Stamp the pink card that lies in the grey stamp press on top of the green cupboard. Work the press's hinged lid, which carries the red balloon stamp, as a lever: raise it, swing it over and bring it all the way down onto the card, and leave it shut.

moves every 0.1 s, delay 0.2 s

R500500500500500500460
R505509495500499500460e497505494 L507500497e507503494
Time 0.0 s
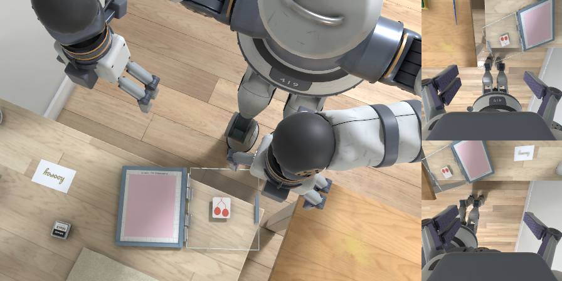C575 R460655315500600500408500539120e440627372 L525664277500600500408500539120e591613289

R512524488501498501460e495508487 L518500492e518509486
R519534483501497502500e497506484 L529500487e528513481
R524538481500496502460e500503482 L536500484e534512486
R527538482500495502460e503500480 L540500483e536509493
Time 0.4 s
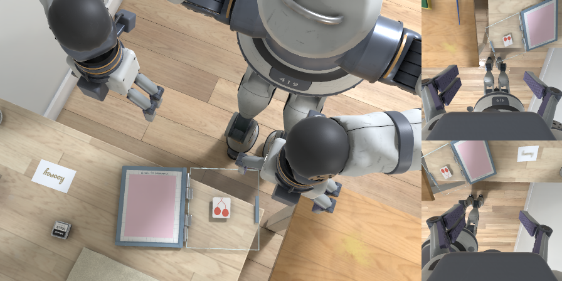C575 R463662311499600501407498537095e439629369 L530664275500600500408500539120e595614286

R529537483500495502461e506499476 L542500483e536509496
R533535482499495502500e509497474 L541499482e534509498
R536534483499494502500e513496471 L538500483e530509499
R538531485498493503500e517495469 L530500488e522508500
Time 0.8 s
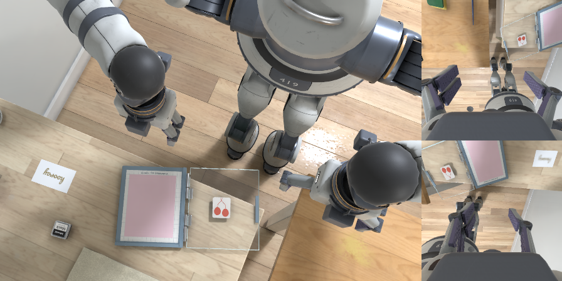C575 R475678303494600502405494531058e440629359 L547664268499600500408499539120e611619282

R540528487498493503500e521494468 L521500492
R543527488497493503500e526494466 L512500495
R544526488497493504500e531494465
R544524489497492504500e535495466
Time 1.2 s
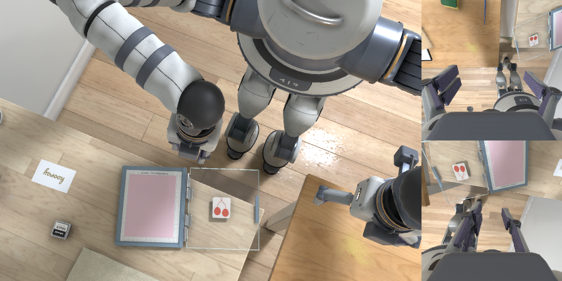C575 R492692297488599499403489521041e448626345 L559665263499600500408499539120e622623282

R545524490496491505500e540496467
R545524490494490506500e545498469 L501500500
R544525490493489507500
R539528489493488508500
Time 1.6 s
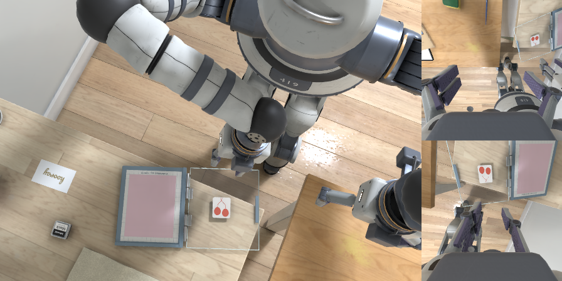C575 R511702293480598493402481510041e464624330 L559664263500600500408500539120e622623282

R530529488492488508500
R519527489493489507500e536509485
R510521492494492505500e523508490
R504513495496495503500 L499500500
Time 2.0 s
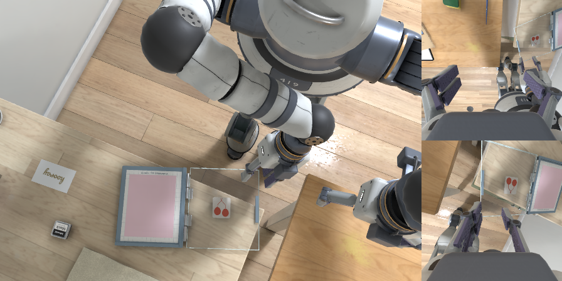C575 R526715288470593479405468496041e487625319 L560664263500600500408500539120e622623282

hold
R500501499
hold
hold
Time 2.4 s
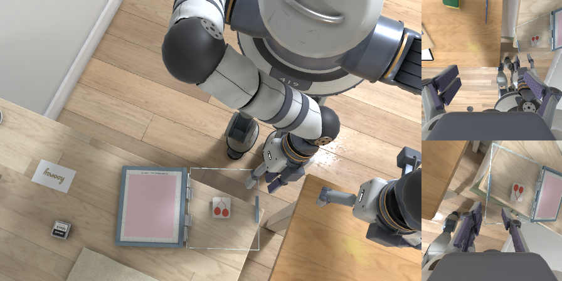C575 R528719286467591473407464492041e494628316 L559664263500600500408500539120e622623282

R499503500
R498508500
R498510500
R498510499
